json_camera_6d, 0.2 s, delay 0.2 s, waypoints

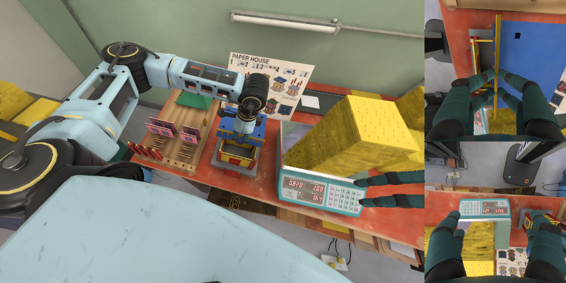R 359 110 265, 0 50 87, -98 -19 11, 112, tips 19 -66 131, 19 66 131, -19 66 131, -19 -66 131. L 109 -26 543, 4 41 91, 27 -88 39, 0, tips 19 9 130, 19 -6 129, -19 -7 129, -19 9 130. Base. Head 25 60. Camera 1481, 0 -49 -87
{"right": {"position": [0.359, 0.110, 0.265], "rotation": [-0.222, 0.845, -0.486, -0.975, -0.191, 0.112], "gripper": 0.112, "thumb": [0.019, -0.066, 0.131], "index": [0.019, 0.066, 0.131], "middle": [-0.019, 0.066, 0.131], "ring": [-0.019, -0.066, 0.131]}, "left": {"position": [0.109, -0.026, 0.543], "rotation": [-0.961, -0.234, 0.148, 0.274, -0.880, 0.389], "gripper": 0.000, "thumb": [0.019, 0.009, 0.130], "index": [0.019, -0.006, 0.129], "middle": [-0.019, -0.007, 0.129], "ring": [-0.019, 0.009, 0.130]}, "base": [0.000, 0.000, 0.000], "head": [0.439, 1.047]}

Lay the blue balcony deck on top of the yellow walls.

{"right": {"position": [0.361, 0.115, 0.262], "rotation": [-0.236, 0.845, -0.480, -0.972, -0.205, 0.116], "gripper": 0.112, "thumb": [0.019, -0.066, 0.131], "index": [0.019, 0.066, 0.131], "middle": [-0.019, 0.066, 0.131], "ring": [-0.019, -0.066, 0.131]}, "left": {"position": [0.110, -0.023, 0.539], "rotation": [-0.961, -0.236, 0.145, 0.275, -0.882, 0.383], "gripper": 0.000, "thumb": [0.019, -0.016, 0.115], "index": [0.019, 0.025, 0.107], "middle": [-0.019, 0.022, 0.110], "ring": [-0.019, -0.027, 0.102]}, "base": [-0.012, -0.009, 0.000], "head": [0.439, 1.047]}
